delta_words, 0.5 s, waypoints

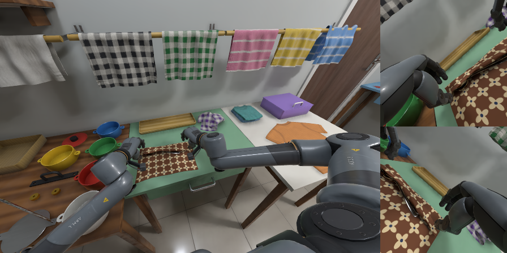R -14 476 442, -20 93 32, -45 -37 81, 32, tips 17 22 124, 26 72 125, 6 71 125, -13 40 67. L -233 478 388, -2 92 39, 4 39 -92, 33, tips 17 -22 124, 26 -72 125, 6 -72 124, -13 -40 67. Base. Head -17 40. Camera 1320, 0 64 77, 100 0 0

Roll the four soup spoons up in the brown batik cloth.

R left 8 up 6 away 2 tipnear 14 ccw 5 tipright 10 open 7t500496500i501503500m500503500r500500500 L right 4 up 10 away 6 tipnear 16 cw 3 open 7t500504500i500497500m500496500r500500499 B500500500
